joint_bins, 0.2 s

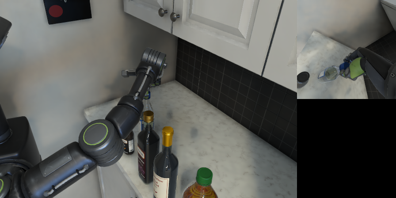R joints 108 -2 100 47 -68 -75 -24, 510 197 236, 0 0 -100, 23 97 0, 29, tips 16 27 113, 25 72 114, 7 74 114, -12 46 63, -26 44 58. Torso joints 787. Camera 281 -575 737, 25 80 -55, 95 -30 0

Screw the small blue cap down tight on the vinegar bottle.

128 128 128 126 129 127 126 87 128 124 128 128 127 128 128 125 128 128 128 128 128 128 128 128
